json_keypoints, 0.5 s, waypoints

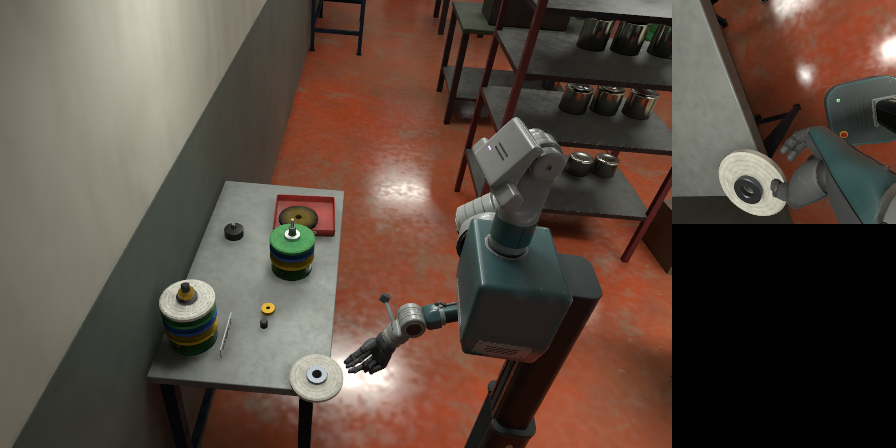R 312 -127 32, 81 50 -31, -15 -34 -93, 39, tips 15 29 125, 21 85 125, 4 82 126, -10 40 66, -22 39 60. Base. Camera 315 764 1246, 6 -78 -63, -99 -13 6
{"arm": {"points": [214.8, -186.9, 69.7, 316.1, -116.8, 59.5, 307.2, -136.7, 4.8], "thumb": [15.4, 29.4, 124.6], "index": [21.4, 85.0, 125.3], "middle": [4.2, 81.5, 125.5], "ring": [-10.1, 39.9, 66.4], "little": [-21.7, 38.9, 59.6]}, "base": [0.0, 0.0, 0.000]}

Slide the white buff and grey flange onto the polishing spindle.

{"arm": {"points": [215.1, -186.5, 61.7, 316.4, -116.4, 51.7, 307.6, -136.2, -2.8], "thumb": [15.6, 30.0, 124.2], "index": [21.5, 84.2, 126.0], "ring": [-10.2, 39.8, 66.3], "little": [-21.4, 38.9, 59.7]}}
